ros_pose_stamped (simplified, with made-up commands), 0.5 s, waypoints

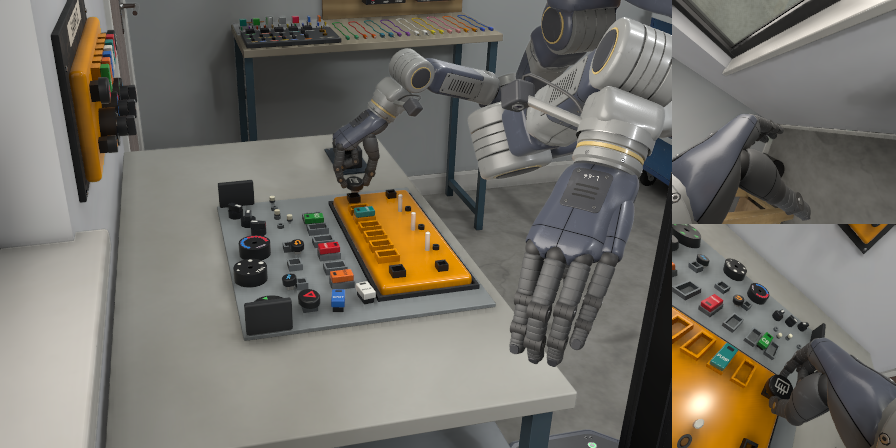R 465 -306 74, 1 0 -100, 100 1 1, 16, tips 15 24 124, 15 66 125, 7 45 62, -10 43 56, -22 42 50. L 472 505 283, 0 0 -100, -73 -68 0, 96, tips 15 12 123, 21 -106 124, 4 -106 125, -13 -107 122, -28 -104 102. Base. Camera 785 1051 673, -18 -88 -45, -98 21 -1
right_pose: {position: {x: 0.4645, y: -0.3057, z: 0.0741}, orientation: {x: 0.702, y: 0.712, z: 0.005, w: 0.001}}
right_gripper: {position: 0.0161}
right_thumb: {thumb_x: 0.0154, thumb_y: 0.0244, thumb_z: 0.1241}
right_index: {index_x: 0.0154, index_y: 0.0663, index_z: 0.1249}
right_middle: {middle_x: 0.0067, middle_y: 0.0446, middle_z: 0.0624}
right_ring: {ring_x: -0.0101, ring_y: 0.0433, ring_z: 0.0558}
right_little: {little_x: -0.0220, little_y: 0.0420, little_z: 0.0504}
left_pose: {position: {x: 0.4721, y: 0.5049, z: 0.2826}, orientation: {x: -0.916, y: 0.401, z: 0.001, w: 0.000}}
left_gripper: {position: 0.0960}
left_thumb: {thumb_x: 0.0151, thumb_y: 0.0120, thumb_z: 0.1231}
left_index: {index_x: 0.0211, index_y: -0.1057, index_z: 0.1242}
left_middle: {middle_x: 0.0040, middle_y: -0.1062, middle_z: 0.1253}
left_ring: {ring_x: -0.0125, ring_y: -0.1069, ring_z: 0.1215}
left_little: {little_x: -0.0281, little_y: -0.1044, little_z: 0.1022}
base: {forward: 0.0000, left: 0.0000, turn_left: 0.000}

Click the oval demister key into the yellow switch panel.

right_pose: {position: {x: 0.4651, y: -0.3068, z: 0.0693}, orientation: {x: 0.702, y: 0.712, z: 0.014, w: -0.008}}
right_gripper: {position: 0.0010}
right_thumb: {thumb_x: 0.0165, thumb_y: 0.0413, thumb_z: 0.1201}
right_index: {index_x: 0.0176, index_y: 0.0506, index_z: 0.1201}
right_middle: {middle_x: 0.0067, middle_y: 0.0447, middle_z: 0.0623}
right_ring: {ring_x: -0.0102, ring_y: 0.0435, ring_z: 0.0557}
right_little: {little_x: -0.0217, little_y: 0.0421, little_z: 0.0503}
left_pose: {position: {x: 0.4728, y: 0.5052, z: 0.2821}, orientation: {x: -0.916, y: 0.401, z: 0.001, w: 0.000}}
